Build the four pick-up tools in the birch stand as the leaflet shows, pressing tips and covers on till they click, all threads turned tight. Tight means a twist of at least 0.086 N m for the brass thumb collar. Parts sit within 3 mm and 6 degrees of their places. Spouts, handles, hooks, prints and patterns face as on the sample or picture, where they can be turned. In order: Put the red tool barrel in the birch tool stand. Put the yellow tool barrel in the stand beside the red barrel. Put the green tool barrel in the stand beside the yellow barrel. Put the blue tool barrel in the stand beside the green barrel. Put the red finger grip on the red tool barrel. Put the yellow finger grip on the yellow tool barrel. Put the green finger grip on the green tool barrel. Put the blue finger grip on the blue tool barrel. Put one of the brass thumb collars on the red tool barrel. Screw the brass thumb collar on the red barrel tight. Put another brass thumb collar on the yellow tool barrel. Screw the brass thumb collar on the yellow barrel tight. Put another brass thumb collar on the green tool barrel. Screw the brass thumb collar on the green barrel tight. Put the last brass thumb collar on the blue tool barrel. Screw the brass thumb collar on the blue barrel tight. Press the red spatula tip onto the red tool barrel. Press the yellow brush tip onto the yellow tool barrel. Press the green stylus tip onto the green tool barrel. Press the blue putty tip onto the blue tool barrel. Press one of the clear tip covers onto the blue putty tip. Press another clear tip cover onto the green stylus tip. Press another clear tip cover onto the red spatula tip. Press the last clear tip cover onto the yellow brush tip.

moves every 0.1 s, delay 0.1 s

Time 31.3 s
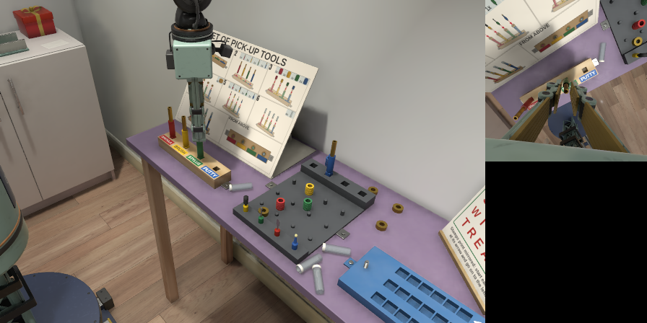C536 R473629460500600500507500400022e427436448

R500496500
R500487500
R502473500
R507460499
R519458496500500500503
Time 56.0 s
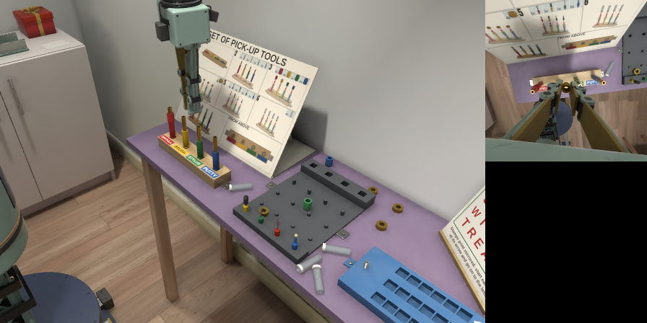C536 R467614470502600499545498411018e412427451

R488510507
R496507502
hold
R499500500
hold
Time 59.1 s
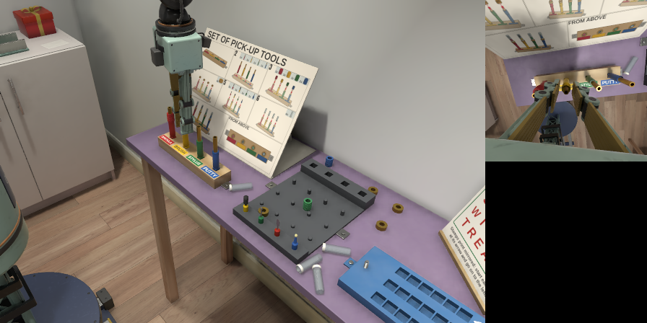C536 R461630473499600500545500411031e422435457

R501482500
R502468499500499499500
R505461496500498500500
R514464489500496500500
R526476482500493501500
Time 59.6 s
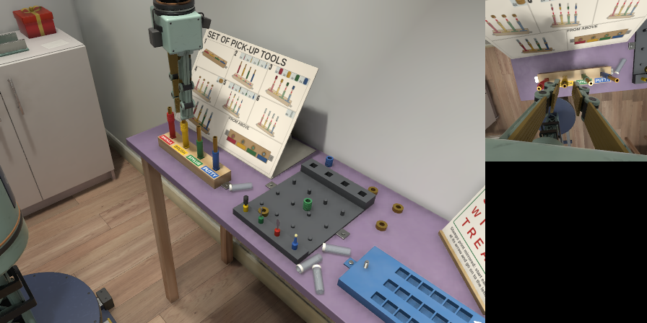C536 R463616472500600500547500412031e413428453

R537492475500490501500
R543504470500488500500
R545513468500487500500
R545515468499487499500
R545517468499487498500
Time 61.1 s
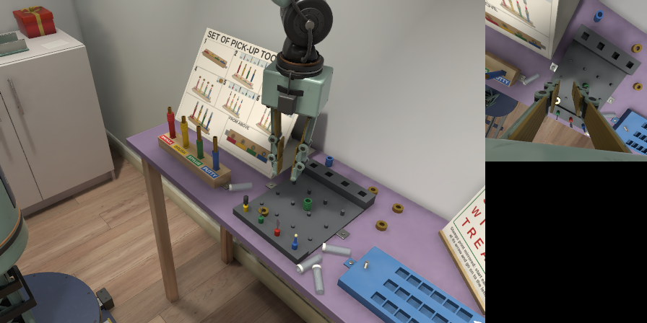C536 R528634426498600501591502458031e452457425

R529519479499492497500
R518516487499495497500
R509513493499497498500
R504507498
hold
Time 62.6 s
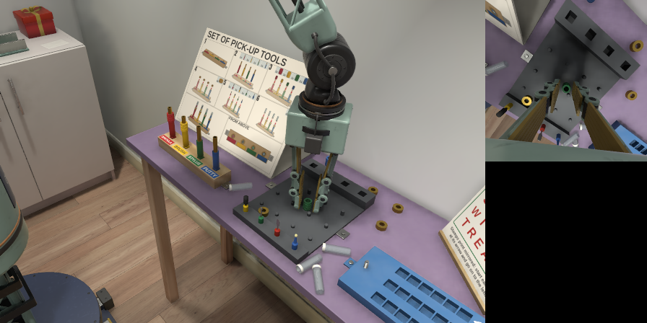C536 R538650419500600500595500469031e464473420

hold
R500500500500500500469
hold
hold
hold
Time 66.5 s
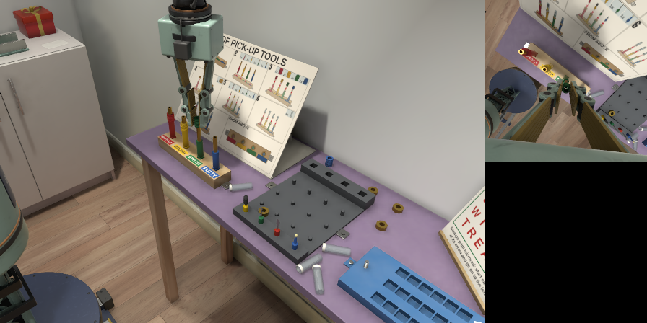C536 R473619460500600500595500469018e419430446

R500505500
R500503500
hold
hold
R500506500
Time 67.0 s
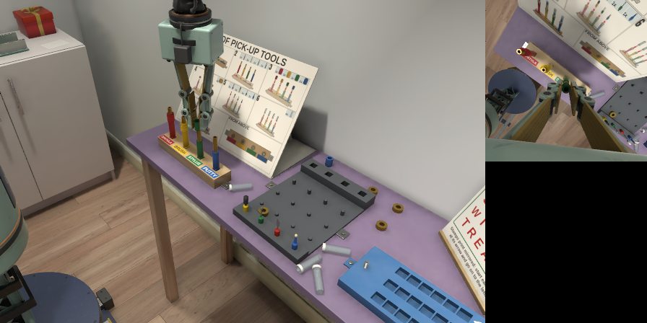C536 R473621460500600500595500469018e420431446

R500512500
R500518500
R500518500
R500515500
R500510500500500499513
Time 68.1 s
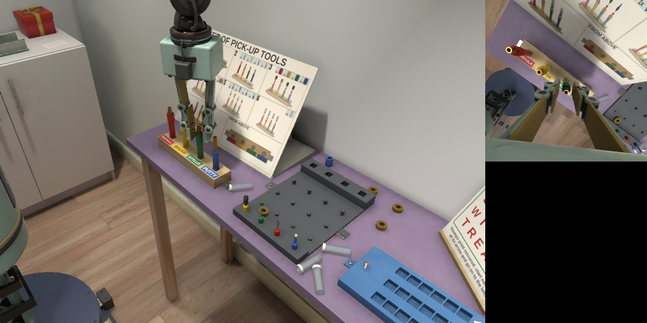C536 R473630460501600500595499469031e427437448

R500482500
R502471499
R508469498501500500503
R522473493502500500500
R538483488504500500500
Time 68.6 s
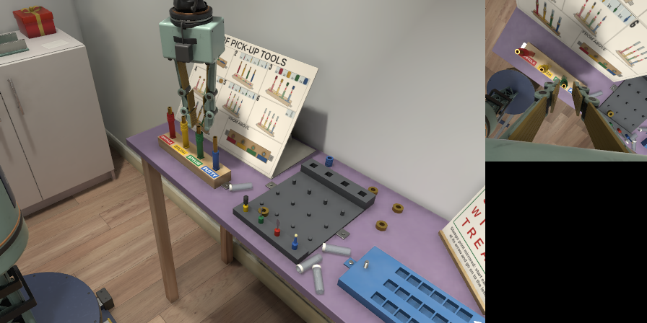C536 R475618460502600501595499469031e420431445

R550495485505500499500
R554502483506500498500
R555507484506500497500
R556509484506500497500
R556510485506500497500
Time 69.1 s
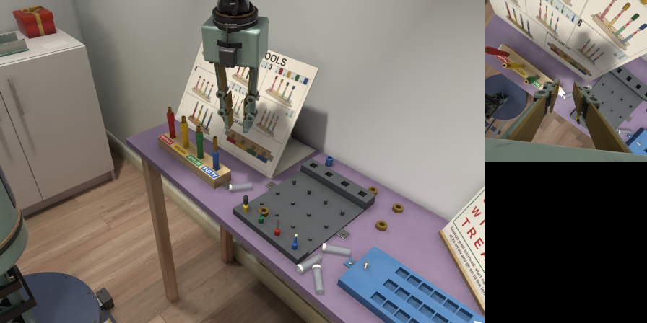C536 R500617452502599510595501469034e428436436

R556511486506500496500
R557512489506500496500
R557513492506501495500
R557514496507501495500
R555515500507501495500
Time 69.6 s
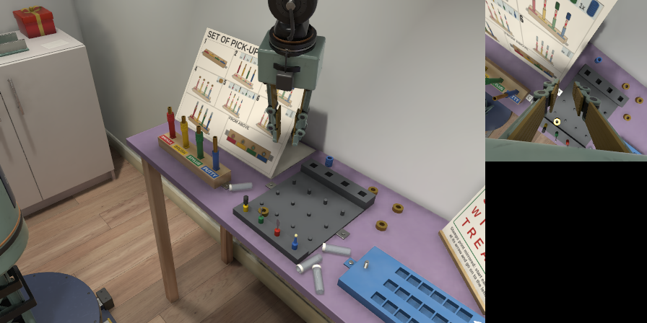C536 R526622446505598520595502469034e445449427

R554517509507500495500
R550520519507500495500
R541523528507501495500
R532524532506501496500
R523526529505501496500
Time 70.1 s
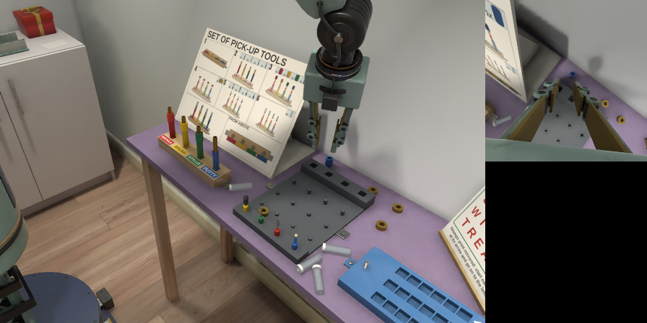C536 R553632454508595531595502469034e461468425

R516527523504501496500
R508523513
R504516506502500497500
R501509502
hold
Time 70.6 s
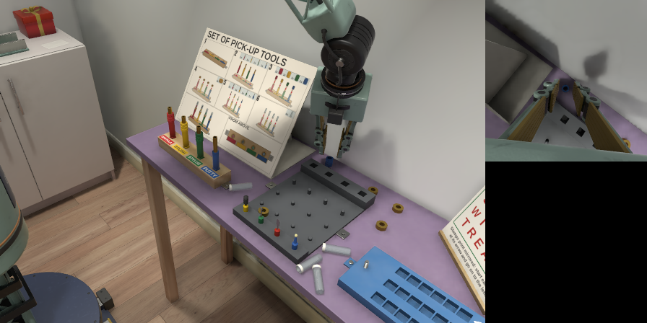C536 R559642462511593535595501469034e468478428

hold
hold
R500506500
R500512500
R500516501
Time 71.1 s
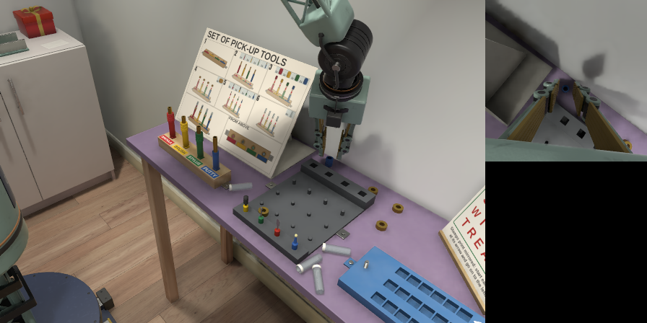C536 R559644462512593536595500469034e468479428

R500515501
R500512501
R500509500
R499505500
hold
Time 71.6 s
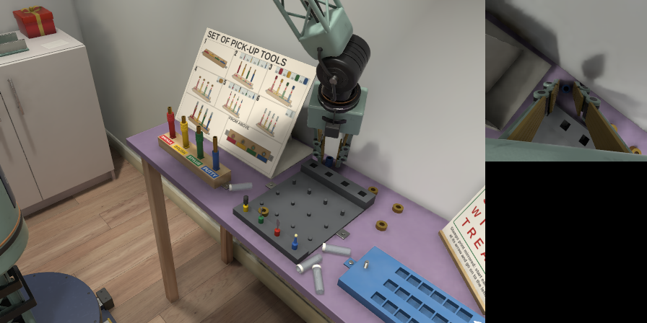C536 R559651462512593536595500469034e471484428

R500500500
R500500500500500500466
R500500500
hold
hold
hold
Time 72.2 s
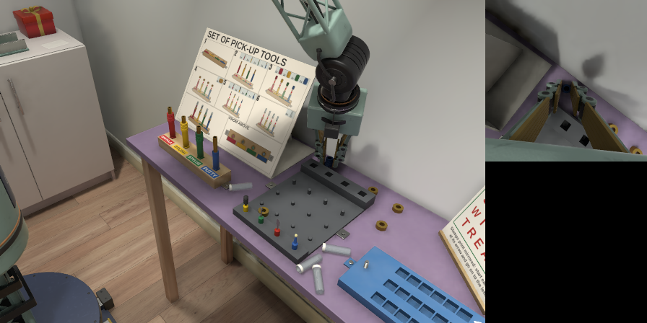C536 R559651462512593536595500469019e471484428

hold
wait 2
R500491499
R498482496
R492470485
R485465474500499501500
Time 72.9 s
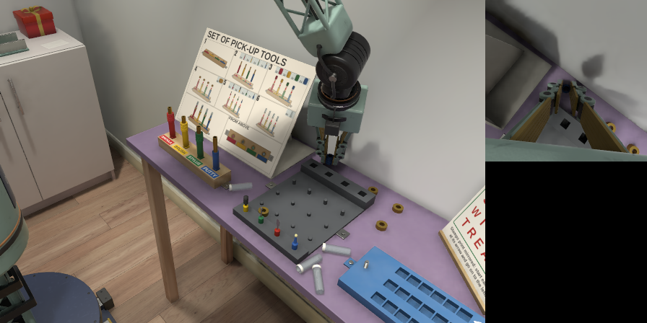C536 R559648462513593536595499469018e470481428

R477465465500498501500
R470471462500497502500
R461477467500496502500
R453479476500496502500
R447480487499497502500
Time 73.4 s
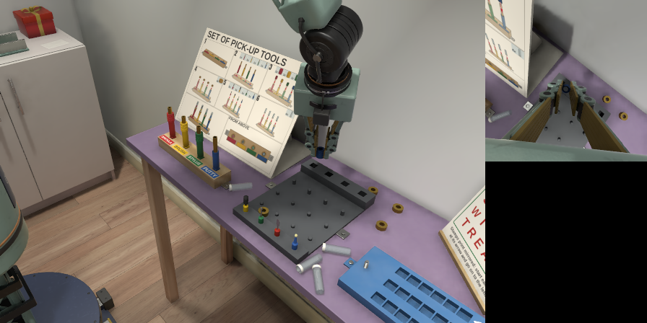C536 R546632446512592537596499471018e458464417

R445482493499497502500
R444484499499496503500
R443485502500496503500
R443485505500496503500
R443486507500496503500
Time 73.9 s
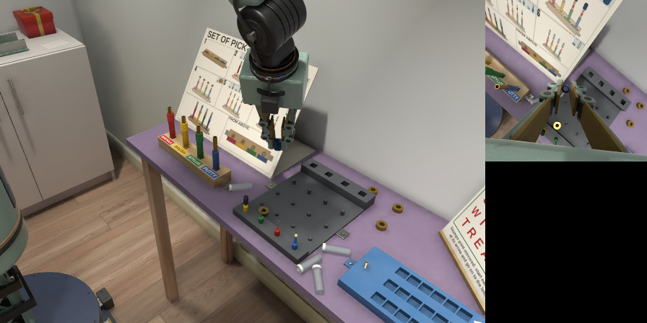C536 R518622442511592537597498475018e442447415

R444487509500496503500
R447489510
R454492509500497503500
R463496507
R476502505
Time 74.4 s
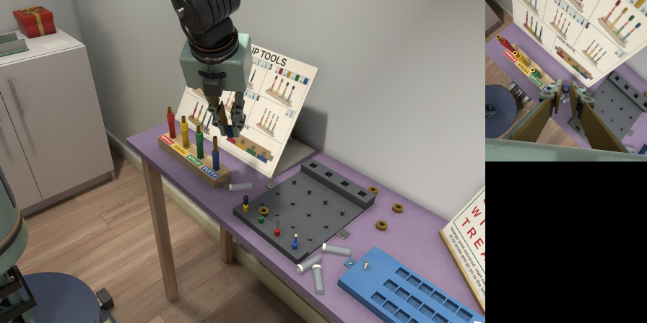C536 R493616445510593537598498479018e427434417

R485505503501498502500
R494505502
hold
R500500500
hold
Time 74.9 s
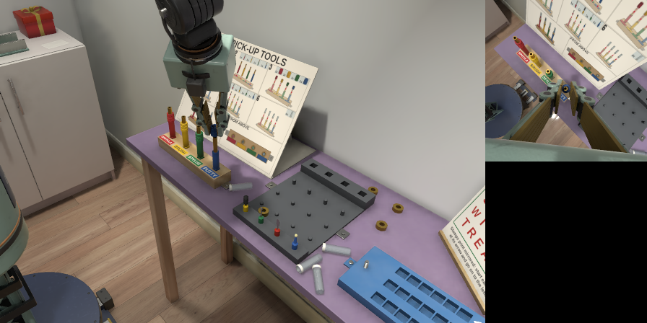C536 R483617447507592537598500481018e426433418

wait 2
R500502501
R500505502499500499500
R500506501
R500506500
R499505500
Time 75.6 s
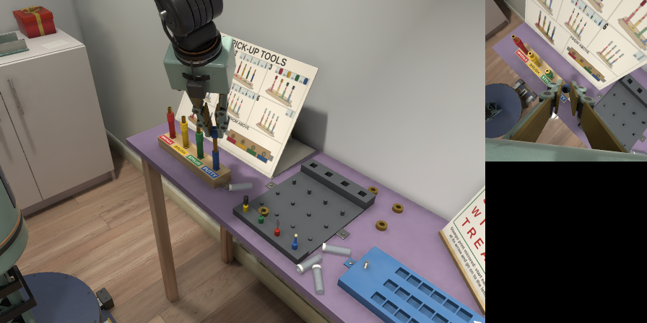C536 R483619447507593537598500481018e427434418

R500505501
R500503500
hold
hold
hold
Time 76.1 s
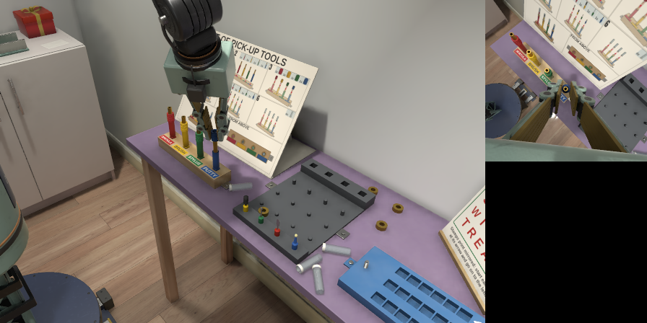C536 R483621447507593537598499481018e428435418

R500506500
R499512500
R500518500
R500519500
R500515500
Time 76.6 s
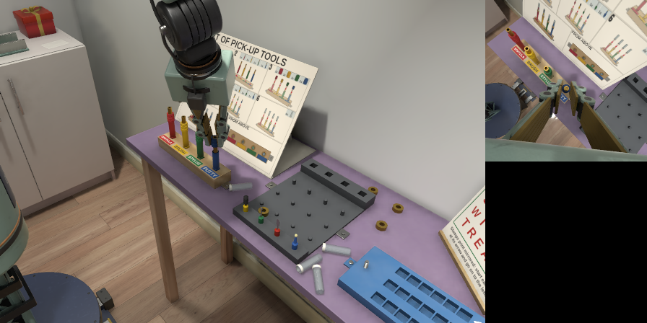C536 R483625447507593537598500482018e432437418

R500510500500500500513
R500504500
hold
hold
hold
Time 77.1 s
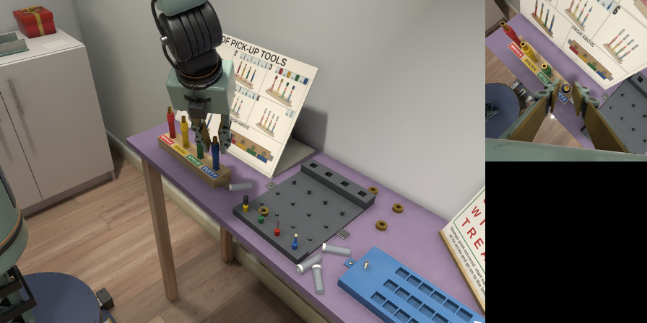C536 R483630448507593537598500482031e436441418

hold
R500491500
R500482500
R501472499
R505469498500499500508
R516475493498494499500
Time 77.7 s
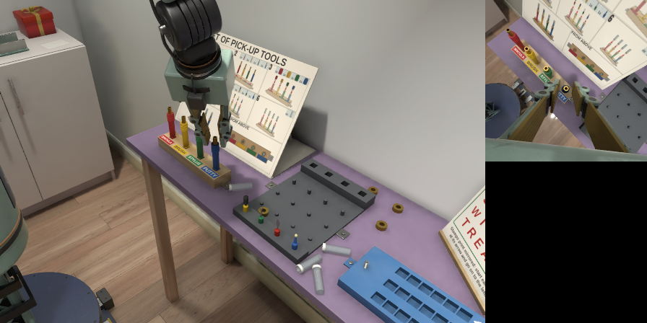C536 R484623447508593537598499481031e430436418

R528486487497489499500
R541499482496484499500
R547507479495482498500
R549513479495481497500
R549516479494482496500
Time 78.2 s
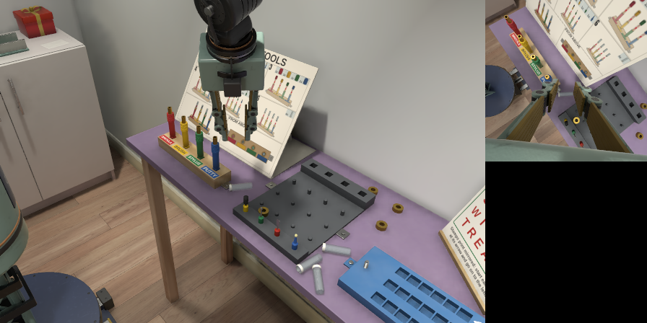C536 R499617440502595532600497503039e433438416

R549516478494482496500
R549516479494482495500
R550517479494482495500
R549517480494482495500
R549517480494481495500
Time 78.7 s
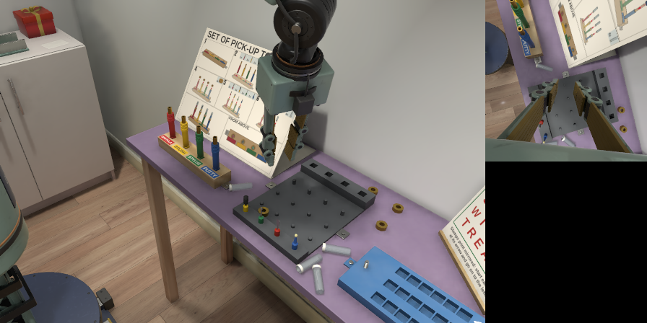C536 R524625429496597523593495536039e449454414

R549517479494481495500
R549517479494482495500
R550517479494482495500
R549517479494482494500
R549518479494481494500
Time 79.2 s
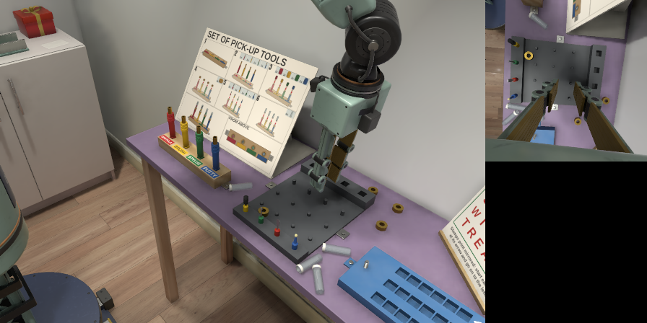C536 R547632419494599514577496563039e464473413

R548517480494481495500
R547517481494482495500
R540517484495485495500
R532516487496488495500
R521515492497492496500
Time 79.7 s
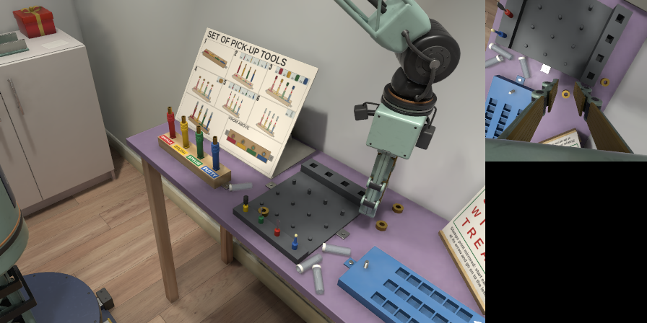C536 R573641407496600503550499586039e476493412

R512512496
R505507499499499497500
R502503500
hold
hold
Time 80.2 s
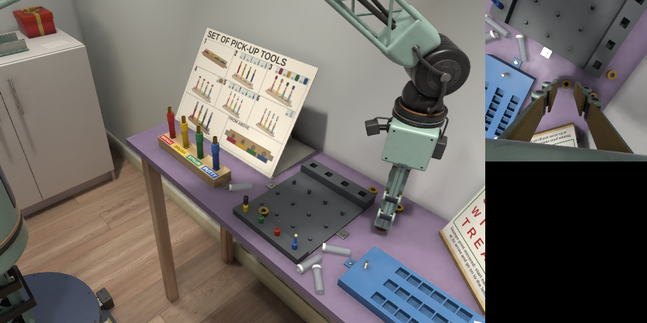C536 R579646404499600500544500590039e479499411

R499508501
R499515501
R499518501
R500513500
R500506500
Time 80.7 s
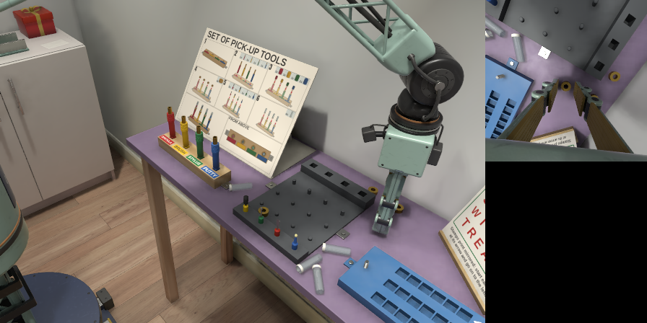C536 R579651405500600500544500590039e480501412

hold
hold
R500500500500500500461
hold
hold
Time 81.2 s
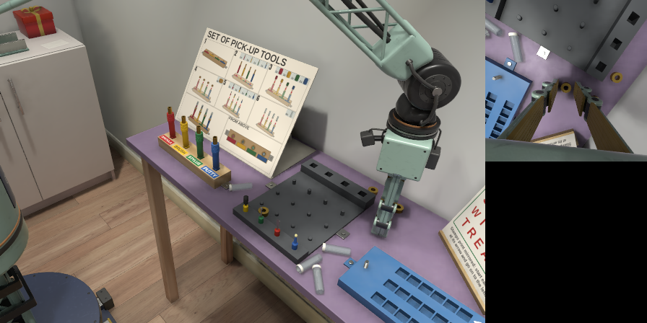C536 R579652405500600500544500590039e480502412

hold
hold
hold
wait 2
R499491501500499500500
R495482503
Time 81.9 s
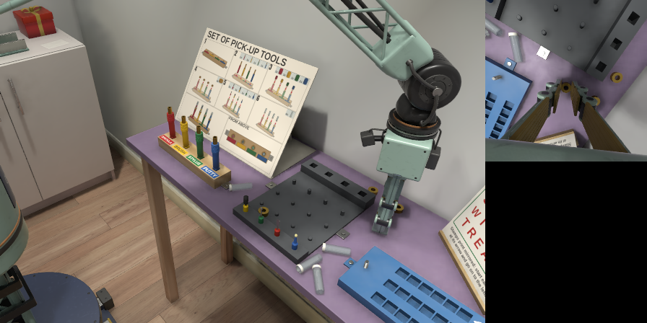C536 R578652405500600500544500590024e480502412

R483471511500497500500
R471467519500496500500
R460469525500494501500
R455474528500493502500
R452481529500493503500
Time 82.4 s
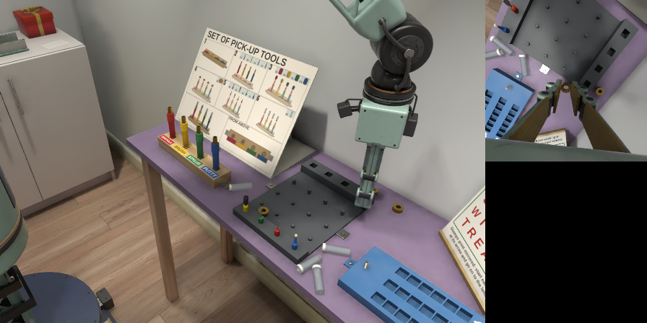C536 R565638413503600500537499593024e471484416

R451482531500493503500
R451483530501493503500
R451485530501493503500
R451486530501493503500
R450486531500493503500
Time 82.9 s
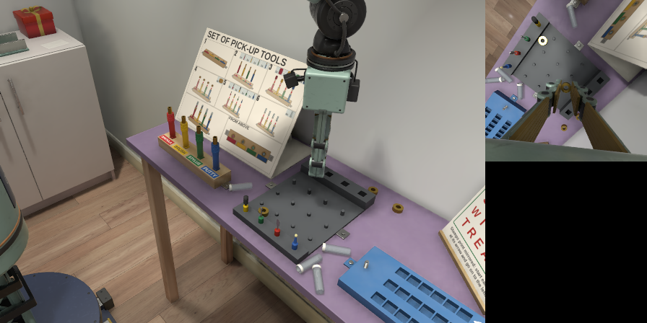C536 R540629429502600500525499597024e457462425

R450487531500492503500
R450488532500492503500
R450489531501493502500
R450490531501493502500
R450490531501493503500
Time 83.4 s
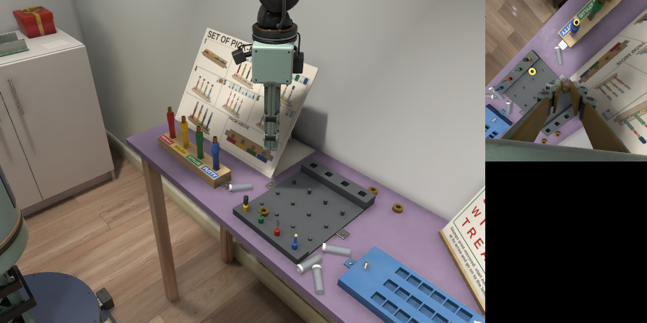C536 R514623445503600500512500599024e441447435

R451492532500493503500
R450492532500492503500
R450493531501492502500
R450493531501493502500
R450494531501493503500
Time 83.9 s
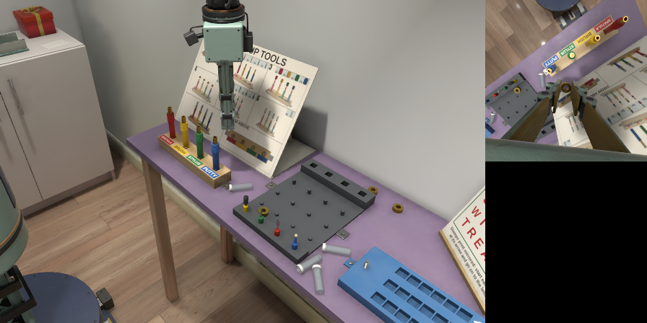C536 R491619460502600499500501600024e426435445

R449495532501493503500
R449496532501493503500
R451497531501493502500
R454498529501493502500
R461500525501494502500
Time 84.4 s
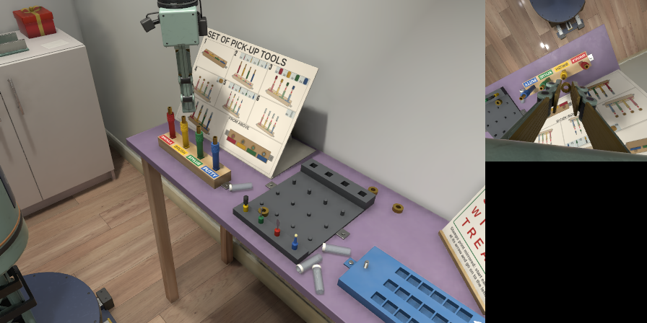C536 R463616477502600500486501599024e411428455

R468502520501495503500
R480506514
R488508508501498502500
R495506504
hold
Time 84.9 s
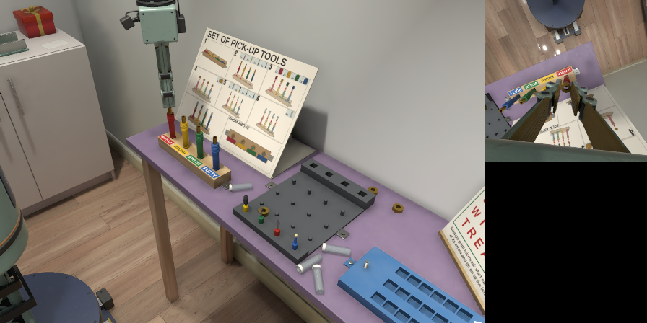C536 R450618485501600500480500598024e406426462

hold
hold
hold
R501503499500500501500
R501506499500500502500
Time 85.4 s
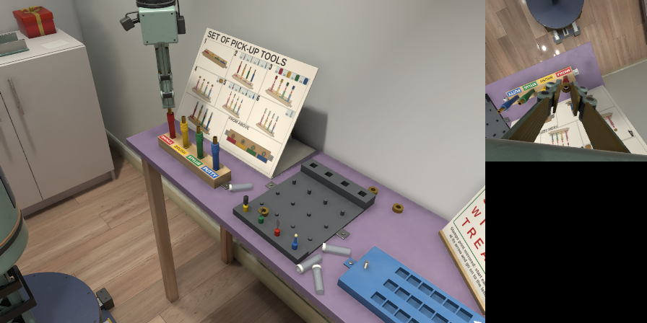C536 R450618485500600501480500598024e406426462

R501508500500500502500
R500508500
R500509500
R499509500
R500506500
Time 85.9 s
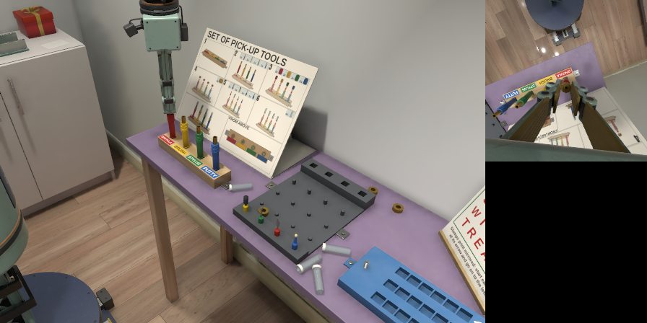C536 R451622485498600500480499598024e410429463

R500502500
hold
hold
R500502500499515499500
R500503501499530498500
